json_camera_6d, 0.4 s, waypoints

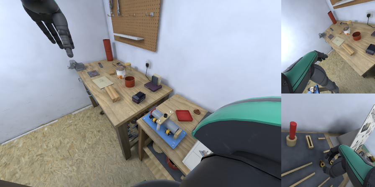R 603 303 536, 0 78 62, 99 10 -12, 24, tips 15 27 124, 23 66 125, 6 66 125, -10 40 66, -21 39 60. L -241 -152 319, 0 78 62, 50 54 -68, 96, tips 15 12 123, 21 -106 124, 4 -106 125, -13 -107 122, -28 -104 102. Base. Head -30 38. Camera 625, 0 -78 -62
{"right": {"position": [0.603, 0.303, 0.536], "rotation": [0.161, -0.614, 0.772, 0.987, 0.104, -0.124], "gripper": 0.024, "thumb": [0.015, 0.027, 0.124], "index": [0.023, 0.066, 0.125], "middle": [0.006, 0.066, 0.125], "ring": [-0.010, 0.040, 0.066], "little": [-0.021, 0.039, 0.060]}, "left": {"position": [-0.241, -0.152, 0.319], "rotation": [0.866, -0.308, 0.394, 0.500, 0.541, -0.676], "gripper": 0.096, "thumb": [0.015, 0.012, 0.123], "index": [0.021, -0.106, 0.124], "middle": [0.004, -0.106, 0.125], "ring": [-0.013, -0.107, 0.122], "little": [-0.028, -0.104, 0.102]}, "base": [0.000, 0.000, 0.000], "head": [-0.524, 0.665]}

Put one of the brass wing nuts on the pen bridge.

{"right": {"position": [0.602, 0.329, 0.556], "rotation": [0.226, -0.607, 0.762, 0.974, 0.145, -0.174], "gripper": 0.024, "thumb": [0.015, 0.027, 0.124], "index": [0.023, 0.066, 0.126], "middle": [0.006, 0.066, 0.125], "ring": [-0.010, 0.040, 0.066], "little": [-0.021, 0.039, 0.059]}, "left": {"position": [-0.241, -0.151, 0.319], "rotation": [0.866, -0.308, 0.394, 0.500, 0.541, -0.676], "gripper": 0.096, "thumb": [0.015, 0.012, 0.123], "index": [0.021, -0.106, 0.124], "middle": [0.004, -0.106, 0.125], "ring": [-0.013, -0.107, 0.122], "little": [-0.028, -0.104, 0.102]}, "base": [0.000, 0.000, 0.000], "head": [-0.525, 0.666]}
